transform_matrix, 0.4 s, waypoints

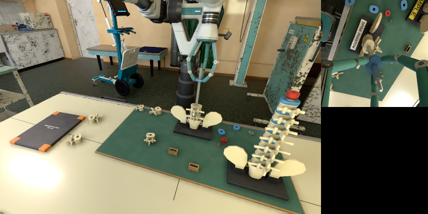R 407 126 1013, 17 -2 -98, 98 -8 18, 32, tips 0 -19 200, 19 11 199, -22 13 200. Base. Camera 1051 187 1253, -80 -30 -52, -35 94 -1
matrix: 0.082 0.981 0.174 0.407 0.997 -0.080 -0.018 0.126 -0.004 0.175 -0.984 1.013; gripper: 0.032; thumb: 0.000 -0.019 0.200; index: 0.019 0.011 0.199; middle: -0.022 0.013 0.200
base: 0.000 0.000 0.000

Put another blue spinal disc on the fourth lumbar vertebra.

matrix: 0.083 0.926 0.368 0.405 0.997 -0.075 -0.035 0.127 -0.005 0.370 -0.929 0.929; gripper: 0.017; thumb: 0.000 -0.012 0.198; index: 0.011 0.005 0.196; middle: -0.014 0.007 0.197
